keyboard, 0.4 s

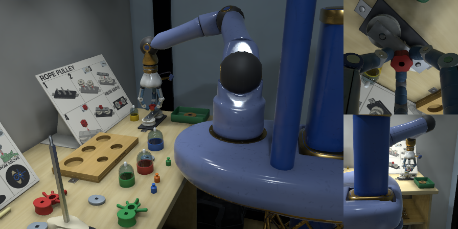R -95 420 1180, 0 100 0, -13 0 -99, 25, tips 0 -19 146, 19 11 146, -18 11 146. Base. Camera 494, -1 36 93, 100 3 0

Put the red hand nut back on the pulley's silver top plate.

> f1 s1 x15
